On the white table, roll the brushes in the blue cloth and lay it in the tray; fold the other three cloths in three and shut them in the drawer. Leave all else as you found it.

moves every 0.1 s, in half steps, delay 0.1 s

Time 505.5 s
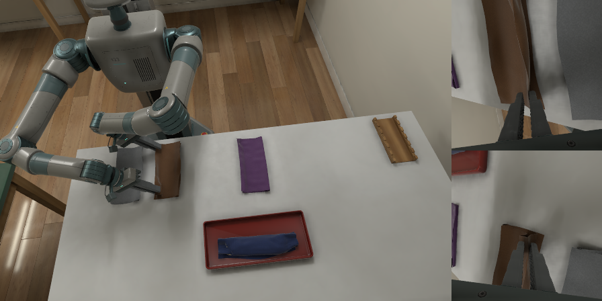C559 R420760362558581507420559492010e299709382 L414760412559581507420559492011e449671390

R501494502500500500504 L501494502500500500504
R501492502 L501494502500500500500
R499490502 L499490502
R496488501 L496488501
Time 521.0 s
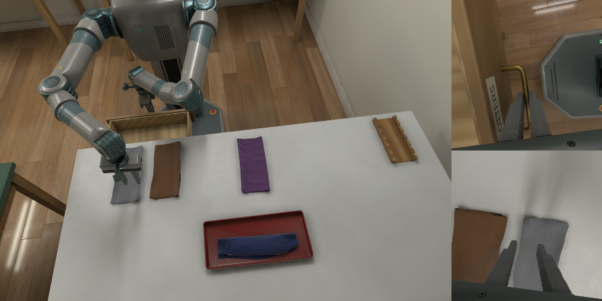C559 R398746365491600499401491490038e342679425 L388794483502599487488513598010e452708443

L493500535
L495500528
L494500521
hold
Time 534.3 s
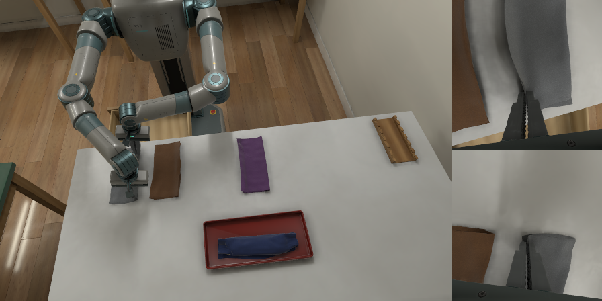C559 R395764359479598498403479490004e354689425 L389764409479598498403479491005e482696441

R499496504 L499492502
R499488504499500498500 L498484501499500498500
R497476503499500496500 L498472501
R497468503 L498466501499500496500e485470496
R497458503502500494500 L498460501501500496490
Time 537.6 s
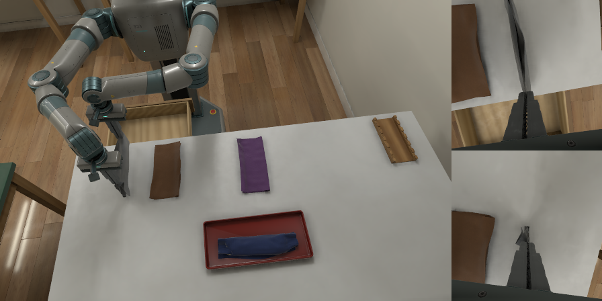C559 R387733360495600500401495490002e337673426 L381733410494600499401494490003e464674441

hold
R498496514499506502500 L509498513500504500500
R494496523499512502500 L515498523500510500500e518496501
R489496534499518502500 L522498535499518502500
R487496542499522502500 L526498542499522502500
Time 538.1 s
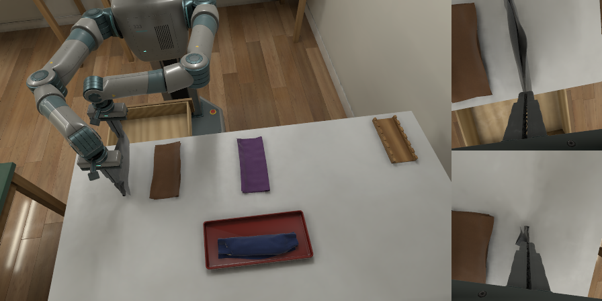C559 R387733363494600500400494495002e334673427 L383733413494600499400494495003e467673441

R483496547499526502500 L531498548501526502500
R484498552501528502500 L534498551501528502500
R481498555501530502500 L535498553501530502500
R482498557501532502500e462494509 L537498554501532502500
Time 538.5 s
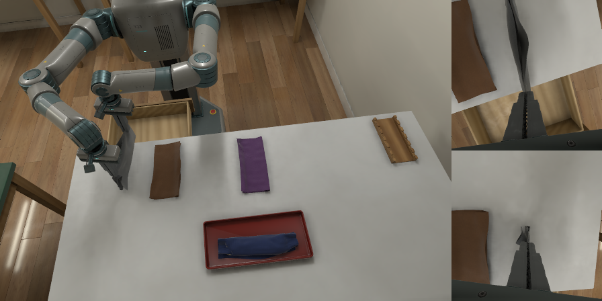C559 R384733370493600500401493509002e327673428 L387733420492600500401492510003e475674441

R482498559501532502500 L537498554501532502500
R482498559501532502500 L536498551501532502500
R481498561501532502500 L536498545502532501500
R481498561501532502500 L535500540502534501500
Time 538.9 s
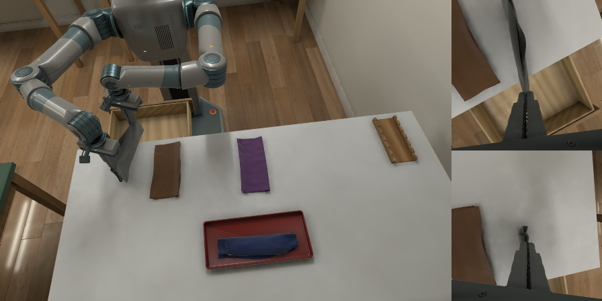C559 R381733379492600502404492527002e319672430 L393733428491600502404491527003e482675441

R481500563501534502500 L537500539502534501500
R480500565502536501500 L537502539502536501500
R482502568502536501500 L538502537502536501500
R481502570504536501500 L538504537501538502500
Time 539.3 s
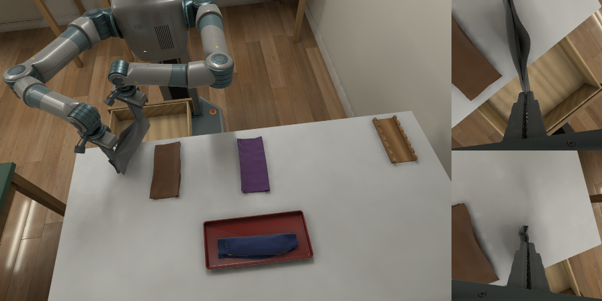C559 R377734389492600504411491545002e312672433 L398733434491600504411490545003e488677442

R481504570503538503500 L538504535501538502500
R481504571503538503500 L539506533501538502500
R483504572503538503500 L539506533502538501500
R482506574503538503500 L537508533502538501500
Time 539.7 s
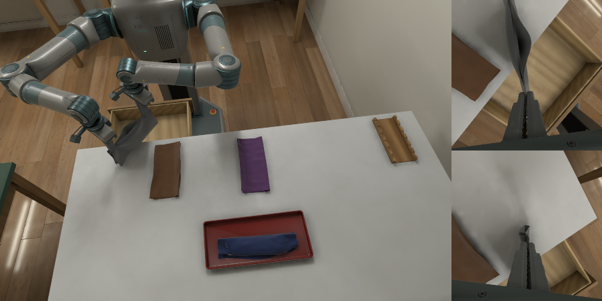C559 R374735400491599507422489562002e305672435 L404734439491599507423489562003e494679443

R484506574503536503500e467498516 L534508534501536502500
R486508575503536503500 L532508534501536502500
R488506575503534503500 L530508535503534503500
R490508576503534503500 L526508534504534501500
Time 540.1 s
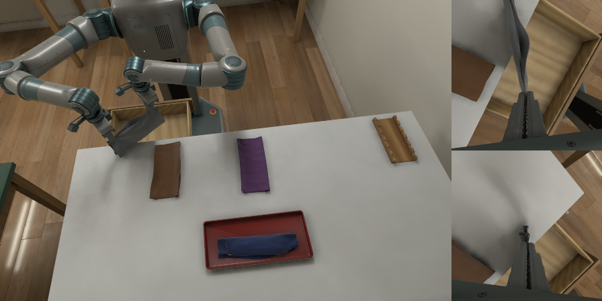C559 R372736411491599509436487576002e299672438 L409736444491599509437488576003e499682445

R489508578504532501500 L524508535504532501500
R491508578504532501500 L522510535503532503500e515512506
R492510583504532501500e473502516 L521510537503532503500
R495510586506534502500 L521512537503534503500
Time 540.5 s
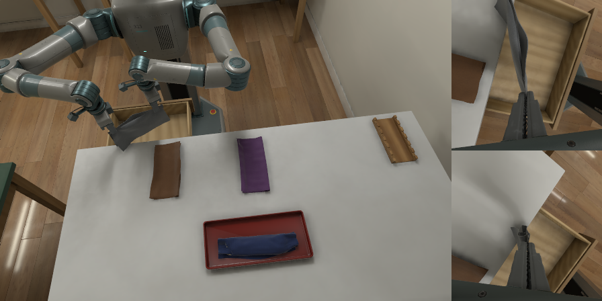C559 R370738424493599512451486586002e294673441 L413738449492599512451485586003e502684445

R497510588505534503500 L519512538504534501500
R497514588506532502500 L518516540504532501500
R497516588506530502500 L516516540504532501500
R497518586506530502500 L514518539504530501500
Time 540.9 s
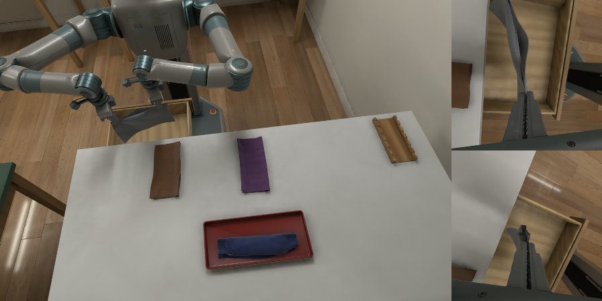C559 R369740437494599516468483593002e290673443 L416740455494599516468483593003e503686446

R497518582506528502500 L513518537506528502500
R498520578506524502500e483506510 L511520536506524502500
R498520570506518502500 L510520534504518501500
R497522564504514501500 L505522535504514501500
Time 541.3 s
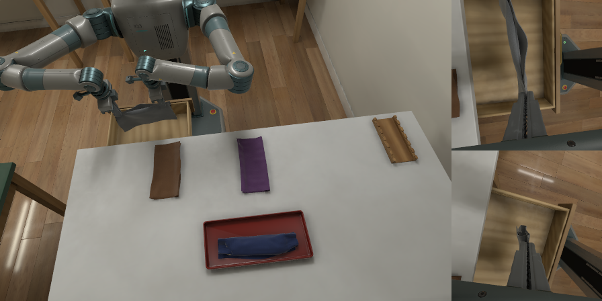C559 R369743449496598519481480596002e287674445 L417743460496598519481480596003e504689446

R497524557504510501500 L503526534502510501500
R497528551504508501500 L499530533504508501500
R496534546504506499500 L497536534
R497540543 L497542534504504501500
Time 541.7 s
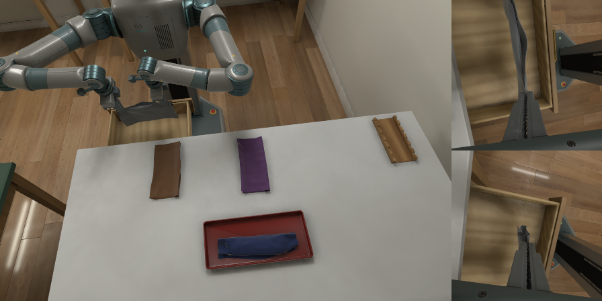C559 R368748458496598521486479597002e286676446 L417748465496598521486479597003e503693446

R497546541504504499500 L497546534502504501500
R498548539 L497548532502504501500
R496548536 L499550533
R497548534502502501500 L498548531502502501500
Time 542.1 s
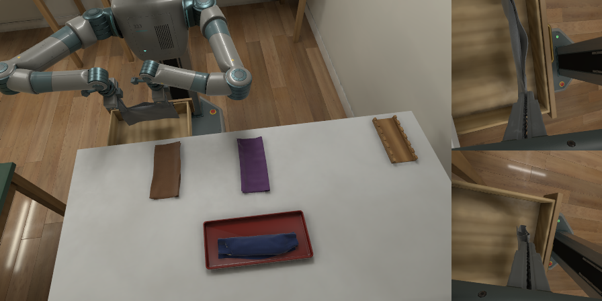C559 R367756464497597523488477596002e285682446 L417756470497597522488478597003e502699446

R497546532e501530498 L498546531502502501500
R498542529502502501500e501524498 L497542526502502501500
R500536523 L498536522
R499528518502502501500 L499528518
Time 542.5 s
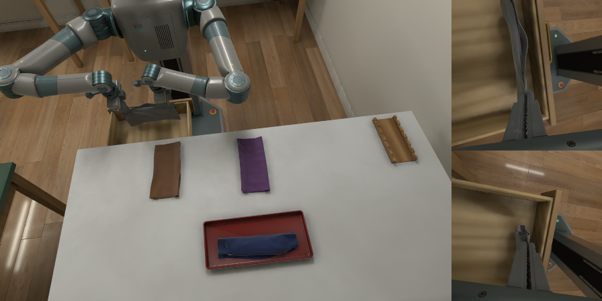C559 R367763468497597524489476596002e285686445 L416763474497597523489476597003e501705447

R501516513 L501518513
hold
hold
hold
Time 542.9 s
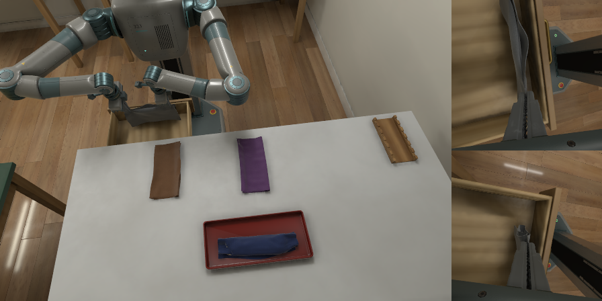C559 R366765469497597525489475596002e285688445 L416766476497597523489476597003e501707447

L501498502500502500500
hold
hold
hold
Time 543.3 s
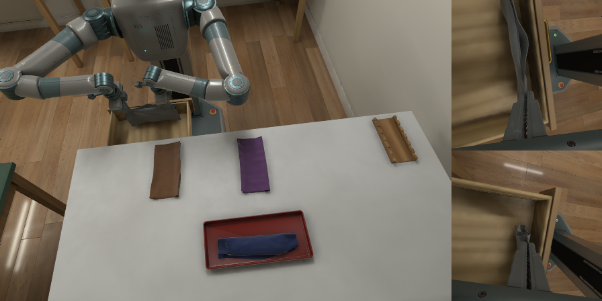C559 R367765469497597525489475596002e285688445 L416766476497597524490476597003e501707447

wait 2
R501506504 L501506504502500501500
R500512508504500501500 L502512507504500501500
R499518510 L502520509506500502500
R500522508506500502500 L502522509506500502500
R502522501 L502522501
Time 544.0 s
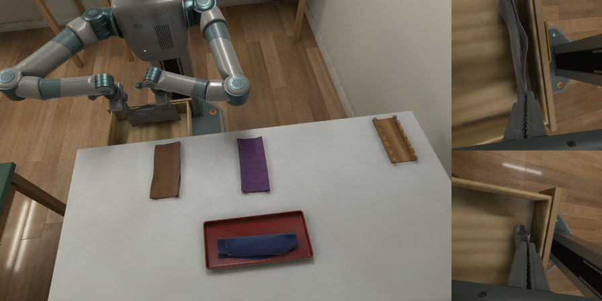C559 R366767470497596526489474596002e286690445 L416768476497597526490474596003e502709448

R503522490500500500500 L502522492500500500500
R503520480 L503520480
R505520474496500499500 L503520474496500499500
R505520472 L504520470496500501500
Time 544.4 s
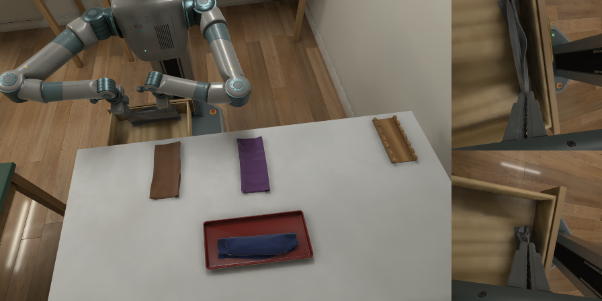C559 R367771468496596527489473596002e286692445 L416771475497596526490473596003e502711448

R505520472496500501500 L505520472496500501500
R505520474496500501500 L505520472494500500500
R505520474494500500500 L505520474
R505522474494500498500 L505522474494500498500
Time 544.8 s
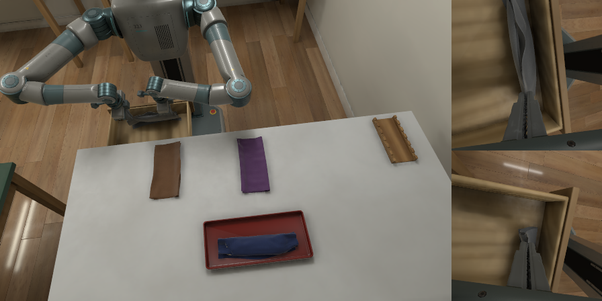C559 R367775464496597525489475596002e287694445 L417775470496597524490476596003e503712449

R503522474494500498500 L505522472
R503524472494500498500 L506524471494500498500
R504526470 L506526471
R507528467494500500500e508508494 L504528468494500500500
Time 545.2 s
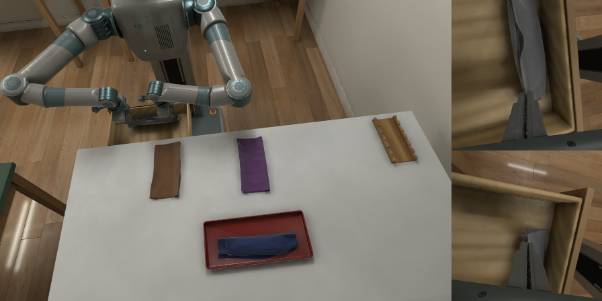C559 R368779459497597522489477597002e287696445 L417779465497598522489478597003e504714449

R507528467 L505530466
R507528467494500500500 L505530466494500500500
R504528468 L506528469
R504528468496502499500 L504526470
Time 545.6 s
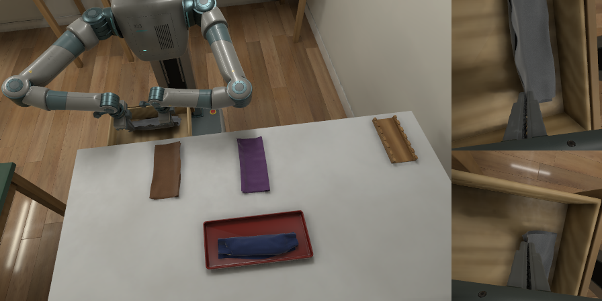C559 R368783454497598520489480597002e288697444 L418784460497598520489480597003e504716450

R504526470496500499500 L504526470496500501500
R504526470 L504526470
R505524472496500499500 L505524472496500499500
R504522476 L506522477
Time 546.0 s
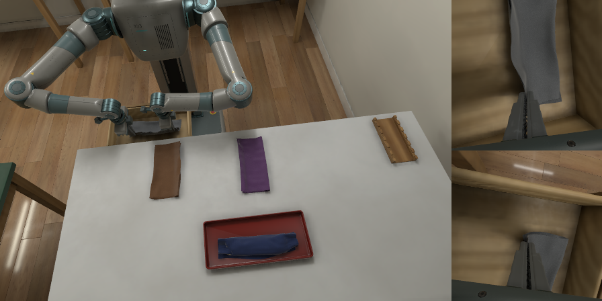C559 R369788448497598518489481598002e289700443 L418788455497598518489482598003e504717451

R505516483 L503516480
R503510488 L503510488
L502504494
hold
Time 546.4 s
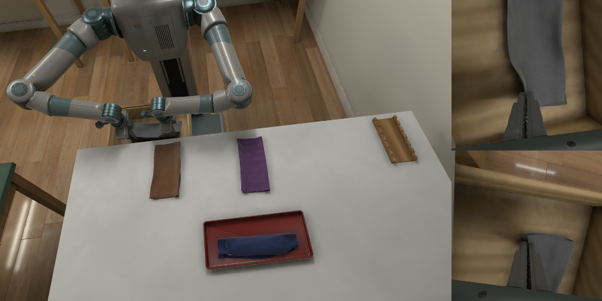C559 R369791445498598518489482598002e290701443 L419791451498598517489483598003e504718451

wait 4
R500498500
hold
hold
hold
R501500496498500499500 L501500496
R502500492 L502500492498500501500
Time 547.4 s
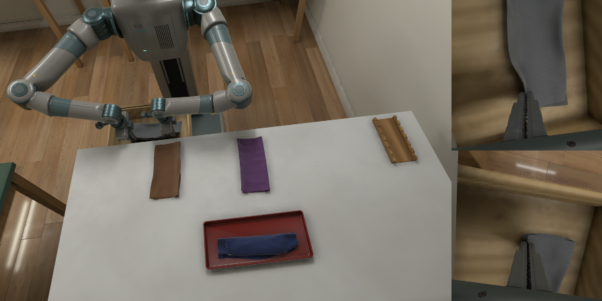C559 R369791445498598517489482598002e290701443 L419791451498599517489483598003e504718451

R503500488496500501500 L503500488496500501500
R503500488 L503500488
R502500492 L503500490
R501500496
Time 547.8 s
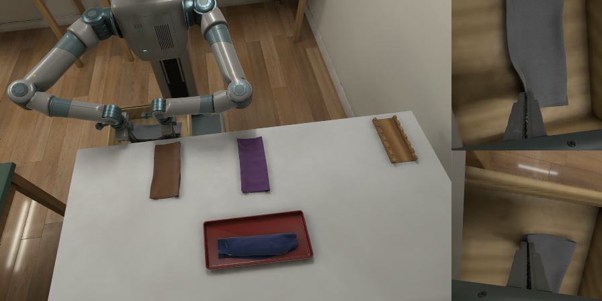C559 R370791443498599516489484598002e290701443 L419791449497599515489484598003e504718451

hold
hold
hold
hold
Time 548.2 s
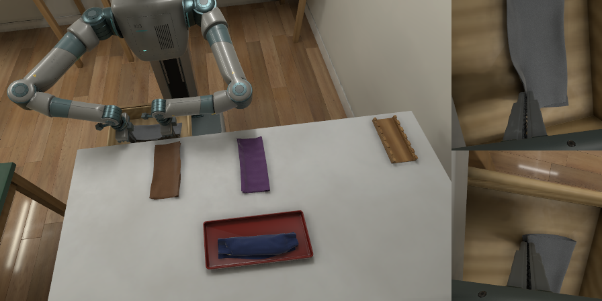C559 R369792442498599516489484598002e290701443 L419791449498599515489485598003e504718451

R502498501500500500505 L502498501498500499510
R501498496500500500510 L501498498
R502498494498500499500 L502498494
R502498492498500499508 L502500492498500499507
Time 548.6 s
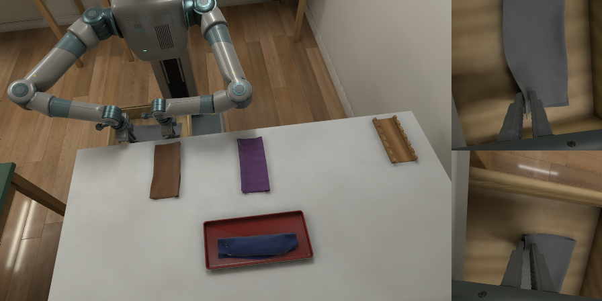C559 R370792442498599516489484598012e291701443 L419791448498599515489485598013e504718451

R502498492 L502500492
R503498490498500499504 L502498492498500499504
R502498492 L502498492
R502496492498500499500 L502496492
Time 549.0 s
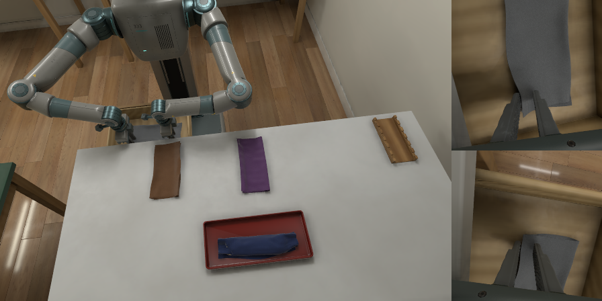C559 R370792440498599515489485598024e291701443 L419792447498599514489486598024e504717451

R502494492496500499500 L502494492498500499500
R502488492 L502488492
R502480494496500501500 L502480494496500501500
R502472494496500501500 L503472495496500501503
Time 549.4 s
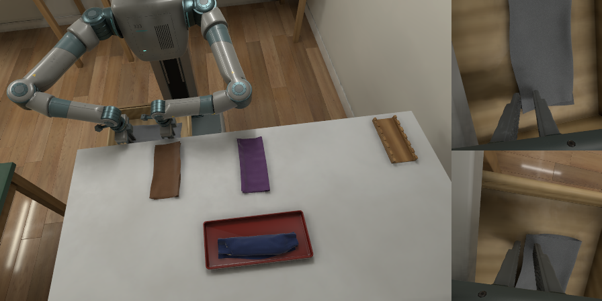C559 R370790439499599513489487599024e290700443 L419790445498599513489487599024e504716450

R503464497496500501500e501476496 L503466497494500500503
R502460499496500499503e496472499 L502460499
R502452501496500499500 L502452499494500498500
R502444501494500498500 L502444501
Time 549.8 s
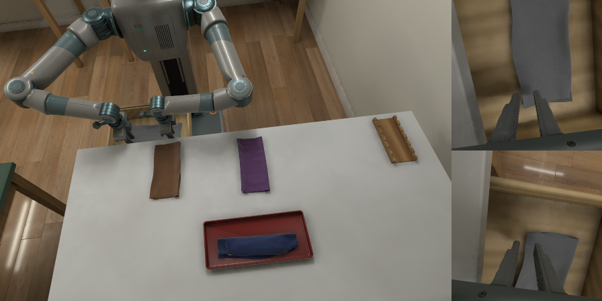C559 R370784438499599511489489599027e290696443 L420784444498599510489490599027e505713450

R504432501494500500500 L503434503494500498500
R506424502494500500500 L505424503494500498503
R507420504 L507420504
R507422504496500499503 L507422504496500501500
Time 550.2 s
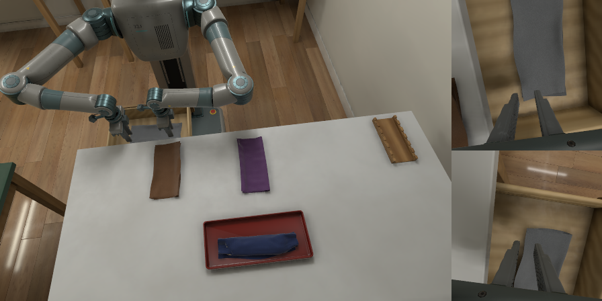C559 R371773438499600507489492599027e289690443 L420773444499600507489493599030e505706448

R505432503496500499500 L505432503496500499500
R504444501 L506444502
R503462503498500501500 L503462503
hold
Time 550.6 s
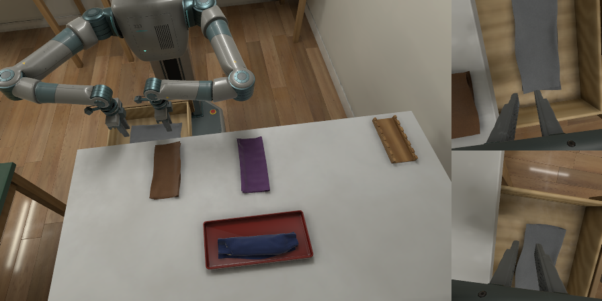C559 R371764438500600506489494599030e288685443 L421764444499600505489495599030e506700448

L501492502
hold
hold
hold
R504484493500496500500e505486497 L504484499499498502500
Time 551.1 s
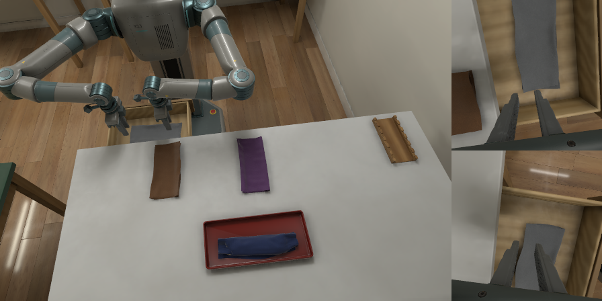C559 R371763438499600505489495599030e289684443 L421763444499600505489495599030e506699447

R508468486500492500500 L507468496499494502500
R513450475502488501500 L510450492500488500500
R516440471502486501500 L513442491502486501500
R518442465502484501500 L513442489502484501500
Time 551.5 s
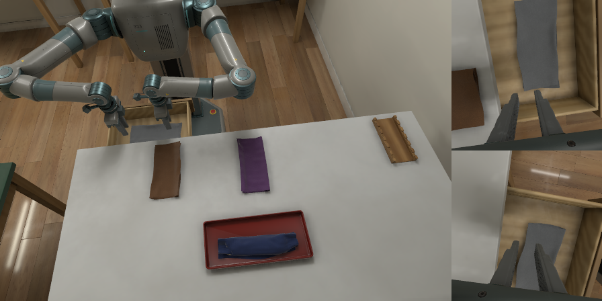C559 R372758435499600506485494599030e290680442 L422758444499600505485495599030e507696448

R521448462502482501500 L513448489502482501500
R524460457502480501500 L513460489502478501500
R527472453502476501500 L513472489502476501500e511480505
R531480446502472501500 L513480489502472501500e515484504
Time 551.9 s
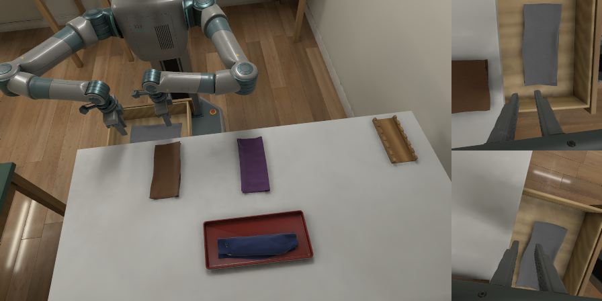C559 R376751429498600507475493597030e295677440 L424751441498600506475494597030e509692448

R537484442502470501500 L513484489502470501500
R542488437501466502500 L513486489503466503500
R545484433501464502500e569492469 L514484487503464503500
R548486430501462502500 L516486488503462503500
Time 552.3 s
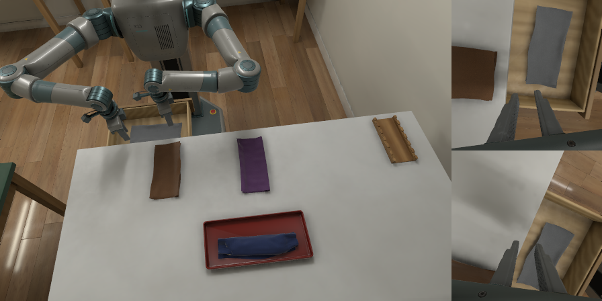C559 R380749421497600508461491592030e301677437 L425748440497600507461492592030e511690449

R550488429501460502500 L515488490503460503500
R553490427501460502500 L514490487503460503500
R555490426501458502500 L512492487503458503500
R557492428501458502500 L512492485503458503500
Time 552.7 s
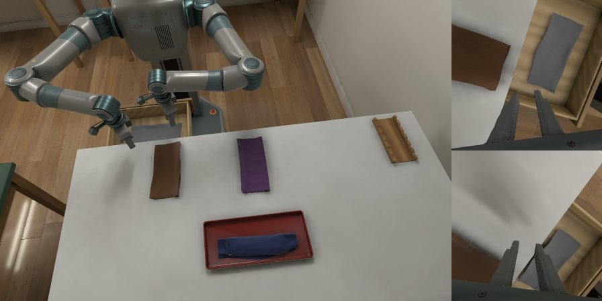C559 R389746407493599509440488579030e316675431 L428746437493599508440489580030e515689451

R556494430501458502500 L512494487503460503503
R555496436501460502500 L510494484503460503500
R554496438501462502500 L510496484503462503500
R555498442501464502500 L509498482503462503500
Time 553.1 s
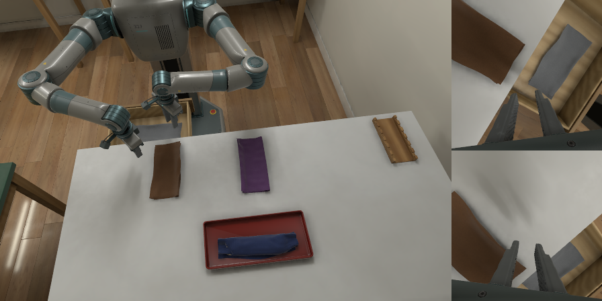C559 R398746396489599509424486564030e330676427 L430746434489599508424487564033e518689452

R556500445500464500500 L508500479502464501500
R560504448498462499500 L509504475502464501500
R562506448496462501500 L508506471502462501500
R564510447495462503500 L508510469501460502500
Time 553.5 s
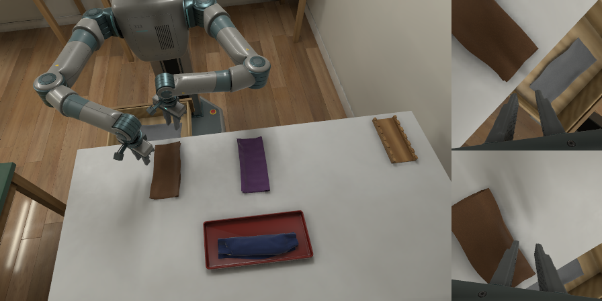C559 R407746387487599508413485547030e344677425 L431746431487599507413485547033e520690453

R568512448493460502503 L509512467499460502500
R570516448493460502500 L509514465499462502500
R569516450491462502500 L507516465499462502500
R566518454491462504500 L506516464499462504500
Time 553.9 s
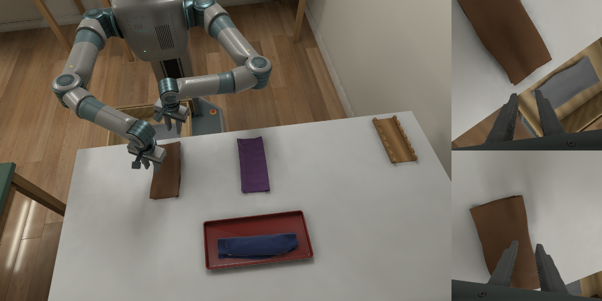C559 R418748378485599503405485527033e360679426 L433748425485599505405484527033e521692454

R566518456491464504500 L505518466499464504500
R563516459491466504500 L507516467499466504500
R558516462491468504500 L506516469497468503500e503510503
R553514465491472504500 L506514471498472501500e505508503
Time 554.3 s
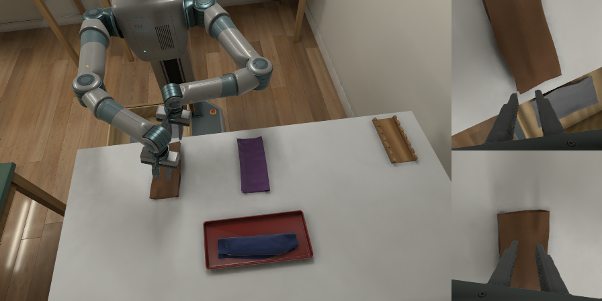C559 R429751371483598496402484508033e376681429 L434751419482598501402482508033e522694455

R546514469491474504500 L505512474498474501500e500504500
R538512473493480502500 L502510478499478502500
R530508479493482502500 L502508484499482502500
R518502488
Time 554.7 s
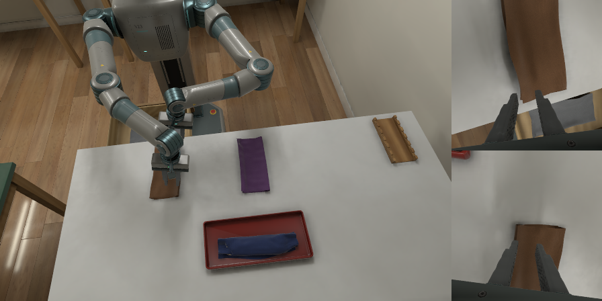C559 R437754365482598490402482496033e388684433 L435754415481598498402481494033e522695455

R507500496
hold
hold
R497498503
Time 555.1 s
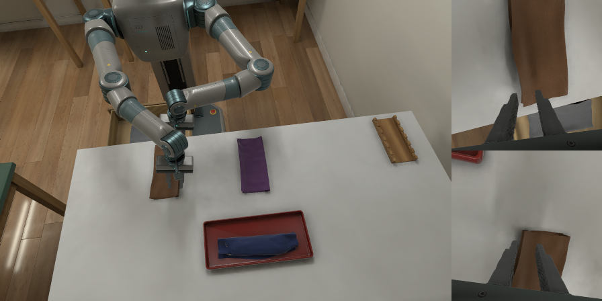C559 R438755364482598488402481492033e390685433 L435754414481598497402481490033e523695455

hold
L498498501
hold
R492496506 L494498500
hold
